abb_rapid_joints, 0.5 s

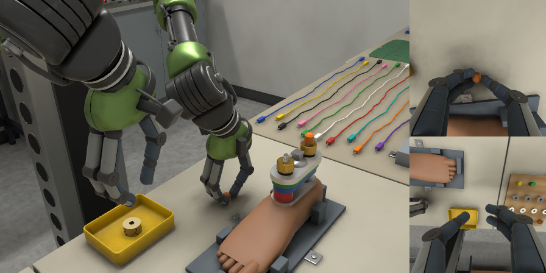R joints 14 14 87 40 -112 79, 528 -265 192, 0 0 -100, 15 -99 0, 28, tips 0 -23 146, 12 22 147, -12 23 146. L joints -38 26 40 -35 -83 -58, 486 -22 18, -1 -4 -100, 27 96 -4, 10, tips 0 14 145, 12 -14 146, -12 -13 146. Torso joints 843. Base. Camera 865 -500 464, -60 65 -47, 75 66 -4
T_ROB_R: MoveAbsJ [13.9,13.8,87.0,39.9,-112.5,79.3], vmax, fine, tool0;
T_ROB_R: g_MoveTo 28.4;
T_ROB_R: Set_thumb [0.0,-23.1,145.8];
T_ROB_R: Set_index [11.5,22.1,146.7];
T_ROB_R: Set_middle [-11.5,22.6,146.5];
T_ROB_L: MoveAbsJ [-38.0,25.6,39.6,-34.9,-82.9,-57.9], vmax, fine, tool0;
T_ROB_L: g_MoveTo 10.2;
T_ROB_L: Set_thumb [0.0,13.9,144.8];
T_ROB_L: Set_index [11.5,-13.6,146.1];
T_ROB_L: Set_middle [-11.5,-13.2,146.1];
Set_torso [843.1];
Set_base [0.0,0.0,0.0];

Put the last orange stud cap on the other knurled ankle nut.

T_ROB_R: g_MoveTo 27.9;
T_ROB_R: Set_thumb [0.0,-22.7,145.3];
T_ROB_R: Set_index [11.5,22.0,146.8];
T_ROB_R: Set_middle [-11.5,21.9,146.7];
T_ROB_L: g_MoveTo 5.8;
T_ROB_L: Set_thumb [0.0,11.0,143.9];
T_ROB_L: Set_index [11.5,-11.6,145.2];
T_ROB_L: Set_middle [-11.5,-11.0,145.2];
Set_base [0.2,-0.1,0.0];
